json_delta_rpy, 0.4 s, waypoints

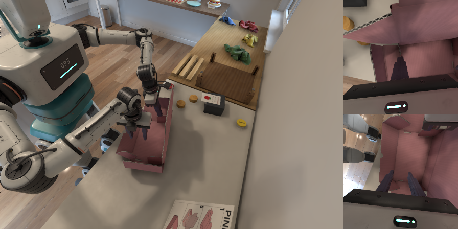R 460 -90 114, 0 9 -100, 99 12 1, 52. L 508 91 82, 25 3 -97, 13 -99 1, 0. Base. Camera 652 -439 740, -9 63 -77, 97 24 8

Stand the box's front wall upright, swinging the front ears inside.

{"right": {"position": {"x": -17.1, "y": -67.1, "z": 2.4}, "rotation": {"roll": -5.1, "pitch": 0.3, "yaw": 0.0}}, "left": {"position": {"x": -0.1, "y": 0.9, "z": -8.0}, "rotation": {"roll": 0.3, "pitch": 0.6, "yaw": 0.0}}, "base": {"forward": 0.0, "left": -0.1, "turn_left": 0.0}}
